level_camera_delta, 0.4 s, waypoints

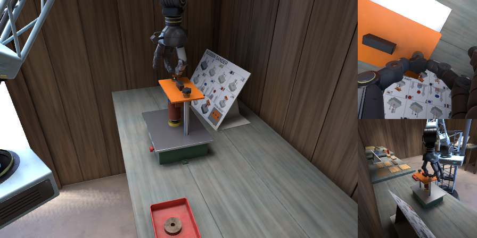R -21 360 987, 0 100 0, -60 0 80, 26, tips 0 -25 175, 30 96 176, 0 25 178, -30 95 176. Camera 663, 0 52 86, 100 1 0

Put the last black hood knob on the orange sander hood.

R500507500500500500485t500516494i500500500m500474489r500500500
